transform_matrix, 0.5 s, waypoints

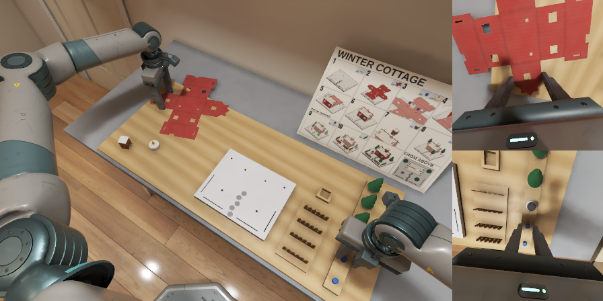R 501 -158 56, 1 0 -100, 15 -99 0, 29. L 577 633 24, 1 -1 -100, -88 -48 0, 77. Base. Camera 212 -34 759, 39 38 -84, 67 -74 -2
right matrix: 0.989 0.147 0.006 0.501 0.147 -0.989 0.000 -0.158 0.006 0.001 -1.000 0.056; gripper: 0.029
left matrix: 0.479 -0.878 0.006 0.577 -0.878 -0.479 -0.011 0.633 0.012 0.000 -1.000 0.024; gripper: 0.077
base: 0.000 0.000 0.000

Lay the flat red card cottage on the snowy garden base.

right matrix: 0.989 0.147 0.006 0.502 0.147 -0.989 -0.001 -0.157 0.005 0.001 -1.000 0.056
left matrix: 0.612 -0.791 -0.001 0.554 -0.791 -0.612 -0.003 0.726 0.001 0.002 -1.000 0.021; gripper: 0.075
